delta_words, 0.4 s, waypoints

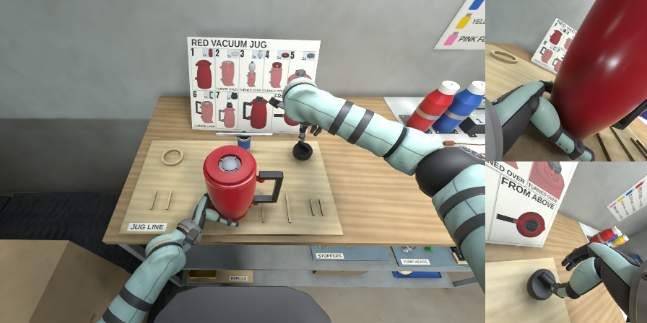R 195 463 459, 0 100 0, 79 0 62, 36, tips 12 15 104, 17 64 105, 3 64 105. L -30 529 272, 93 24 29, 30 0 -95, 81, tips 13 23 96, 17 -101 96, 3 -101 98. Base. Head 0 48. Camera 1419, 0 79 61, 100 0 0

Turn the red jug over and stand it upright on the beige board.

R right 0 close 1t500499500m500499500 L right 5 down 1 near 2t500499501i500501501m500501501 B500500500
